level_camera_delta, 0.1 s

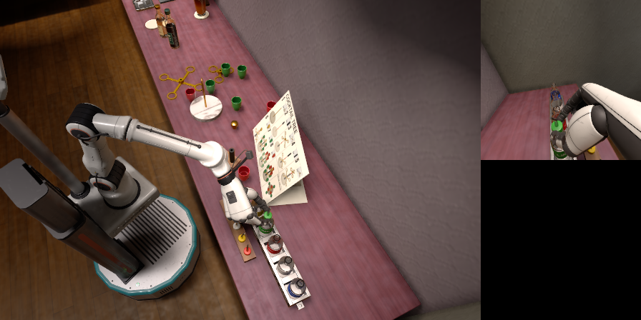R 80 1039 419, 64 77 -1, -1 0 -100, 10, tips 22 45 176, 23 88 178, 10 63 89, -15 61 80, -32 59 72. Base. Camera 1235, -1 85 53, 100 1 0

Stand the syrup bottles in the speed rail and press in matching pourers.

R500500500500500500490t504527491i504472490m500500501r500500500l501499500 B500500500
